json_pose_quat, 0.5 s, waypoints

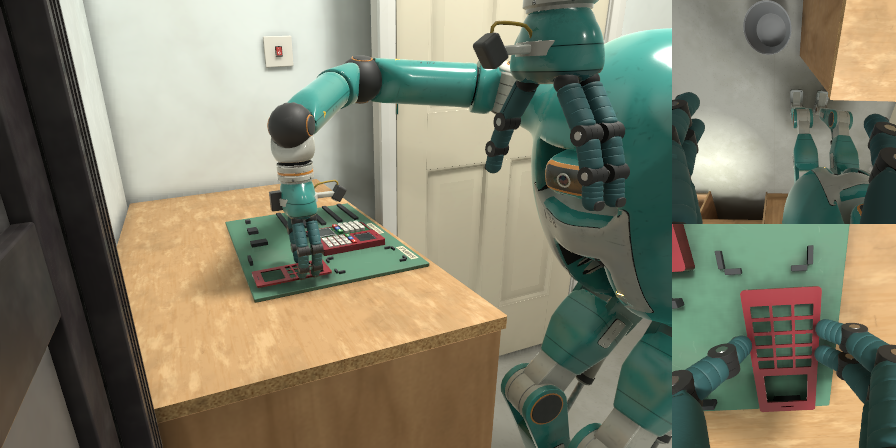R 586 -132 33, 0 1 -100, -3 100 1, 51, tips 0 -35 145, 12 33 146, -12 33 146. L 413 217 243, 0 0 -100, 0 -100 0, 126, tips 0 75 145, 12 -74 147, -12 -74 147. Base. Camera 735 570 354, -27 -90 -33, -95 31 -5
{"right": {"position": [0.586, -0.132, 0.033], "rotation": [0.001, 0.015, -1.000, -0.007], "gripper": 0.051, "thumb": [0.000, -0.035, 0.145], "index": [0.012, 0.033, 0.146], "middle": [-0.012, 0.033, 0.146]}, "left": {"position": [0.413, 0.217, 0.243], "rotation": [0.001, 1.000, 0.000, 0.000], "gripper": 0.126, "thumb": [0.000, 0.075, 0.145], "index": [0.012, -0.074, 0.147], "middle": [-0.012, -0.074, 0.147]}, "base": [0.000, 0.000, 0.000]}

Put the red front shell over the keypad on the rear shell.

{"right": {"position": [0.586, -0.132, 0.032], "rotation": [0.001, 0.015, -1.000, -0.008], "gripper": 0.037, "thumb": [0.000, -0.028, 0.145], "index": [0.012, 0.023, 0.146], "middle": [-0.012, 0.024, 0.145]}, "left": {"position": [0.414, 0.217, 0.243]}}
